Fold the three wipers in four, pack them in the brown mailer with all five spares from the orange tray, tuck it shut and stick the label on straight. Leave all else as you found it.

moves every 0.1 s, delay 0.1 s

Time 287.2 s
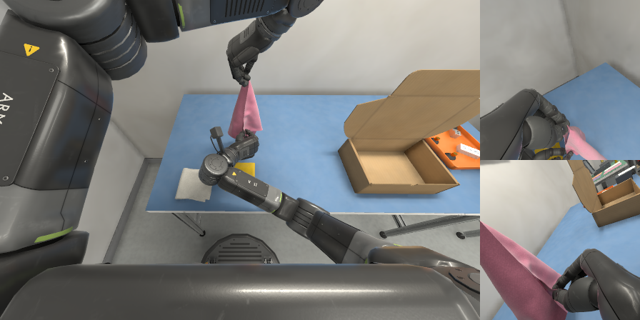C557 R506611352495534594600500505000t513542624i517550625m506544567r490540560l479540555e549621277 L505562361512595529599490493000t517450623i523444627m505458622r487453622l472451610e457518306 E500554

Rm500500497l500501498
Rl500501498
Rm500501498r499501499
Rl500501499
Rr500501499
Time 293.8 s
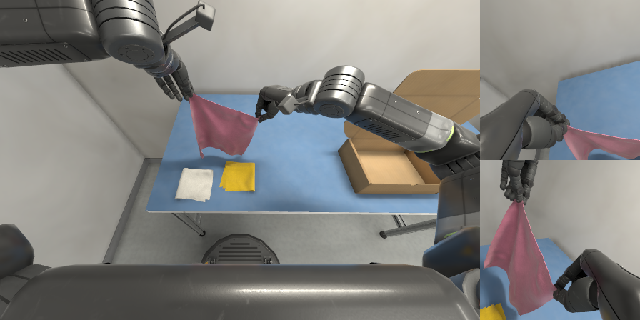C557 R515585342469594512450473583000t512543624i517551625m506545563r490543556l478542551e615567289 L466567343516598512537505407000t517449622i523444627m505459622r487453622l472451610e394519287 E500554

R498490495498501497500 L492503493501508501500
R498491495498504497500 L492504493501508501500
R497490495498506498500 L493504493501508501500
R496490494497508498500 L493504493501508501500
R496490494497509497500 L493504493501508501500
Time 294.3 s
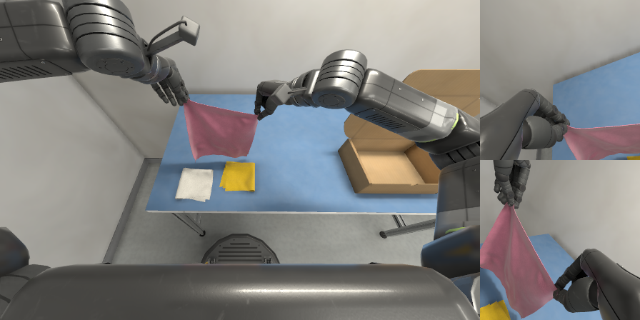C557 R514580339473596510454478586000t512543624i517551625m506545563r490543556l478542551e612562293 L462569340515598511524507403000t517449622i523444627m505459622r487453622l472451610e387523283 E500554

R496491494497510497500 L494504493501508501500
R496491495497511497500 L494504493501508501500
R497492495497512497500 L495504493501507501500
R496492495497513497500 L495504494501507501500e491505490
R497492495498513498500 L496504494500507501500e492502490
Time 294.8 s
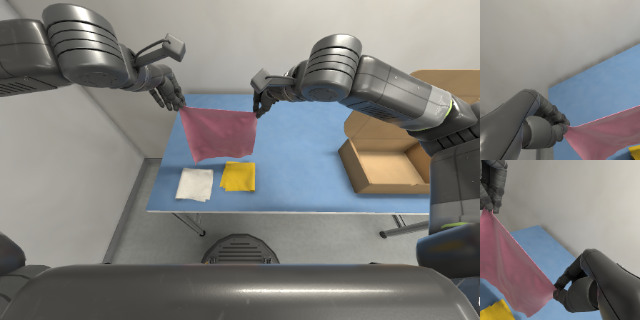C557 R513577337479597509468484593000t512543624i517551625m506545563r490543556l478542551e606558299 L460571338515598510512509401000t517449622i523444627m505459622r487453622l472451610e382527278 E500554

R497492496498512498500 L496503494501506500500e492504490
R497493496497511498500e487482509 L496502495501505500500
R498494496497511498500 L496502495501505500500
R499496497 L498501497
R500498498500503499500
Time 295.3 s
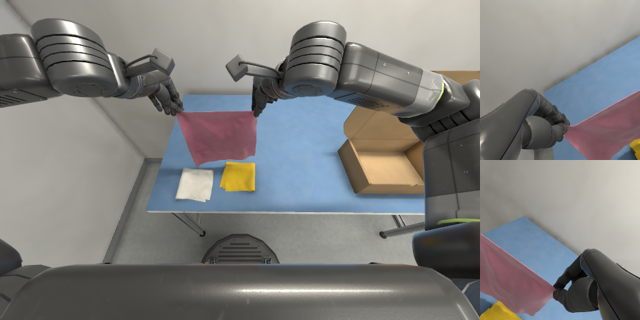C557 R511574336484598508489490599000t512543624i517551625m506545563r490543556l478542551e599551304 L458574335516598510501510401000t517449622i523444627m505459622r487453622l472451610e378530274 E500554

hold
hold
hold
hold
hold
